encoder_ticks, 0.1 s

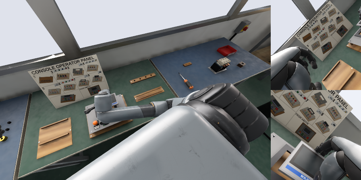R joints 15 23 -59 114 -13 -92 75, 453 -31 128, 1 -3 -100, 98 -19 1, 87, tips 17 -5 124, 28 99 126, 6 97 124, -17 98 121. L joints 49 129 -72 138 109 -22 -9, 420 394 290, 0 0 -100, -91 42 0, 19, tips 18 -21 108, 26 -70 109, 6 -44 75, -13 -40 67. Torso joints 824. Base. Head -33 57. Camera 110 -36 715, 45 -29 -84, -54 -84 0
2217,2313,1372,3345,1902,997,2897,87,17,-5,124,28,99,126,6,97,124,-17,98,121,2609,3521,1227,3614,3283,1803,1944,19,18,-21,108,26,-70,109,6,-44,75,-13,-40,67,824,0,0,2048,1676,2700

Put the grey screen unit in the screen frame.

2232,2276,1354,3279,1893,1026,2917,72,16,9,125,29,94,127,6,92,125,-17,95,121,2609,3523,1227,3617,3282,1804,1946,19,18,-22,108,26,-70,109,6,-44,74,-13,-40,67,824,0,0,2048,1677,2700
